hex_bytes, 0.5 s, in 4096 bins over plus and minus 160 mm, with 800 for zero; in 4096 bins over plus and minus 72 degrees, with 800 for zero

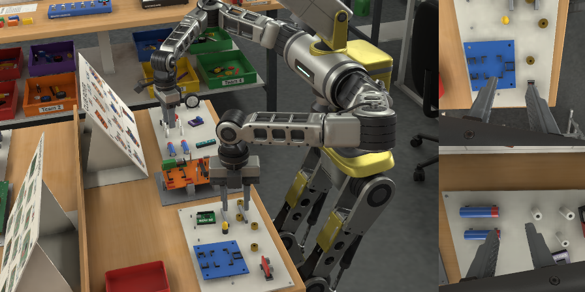R -202 867 1569, 0 100 -1, -44 0 90, 35. L 0 798 1031, 0 100 0, 100 0 -2, 38. Base. Camera 948, -2 53 85, 100 5 0

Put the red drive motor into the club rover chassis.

628CB38F17FB7FF756AD8800800800800800800A7D800800800
